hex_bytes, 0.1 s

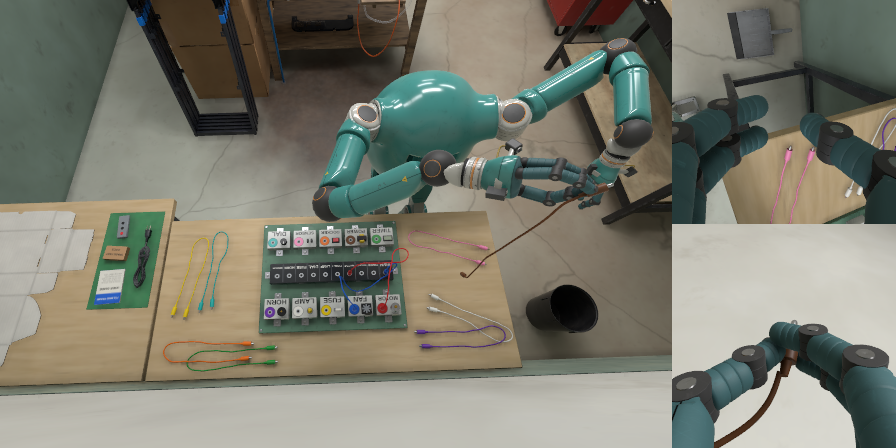R 388 448 243, 81 -41 -42, -37 -91 19, 0, tips 0 -8 144, 12 -1 144, -12 14 148. L 750 888 439, 0 94 -33, -12 -33 -94, 21, tips 0 19 146, 12 -18 147, -12 -18 147. Base. Camera 1951, -1 93 38, 100 1 0

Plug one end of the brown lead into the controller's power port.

81E69B77483C81C7ACFFF80080B7F48008008008007F47F3800800800800800800D62800800800800800800800800800800800800
